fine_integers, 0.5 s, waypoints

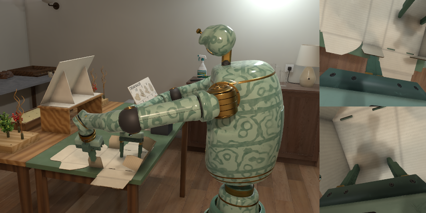R 523 -20 16, -1 20 -98, 100 3 0, 80. L 630 157 65, 3 -36 -93, -100 -5 -1, 0. Base. Camera 2 1325 646, 26 -93 -25, -96 -27 2
52341,-1988,1641,-20813,-21514,-2066,8005,62959,15719,6524,20750,-19779,3972,0,0,0,0

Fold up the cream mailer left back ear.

52288,-2042,798,-20803,-21538,-2052,8008,63331,11021,6026,21411,-20397,2878,0,-1,1,0
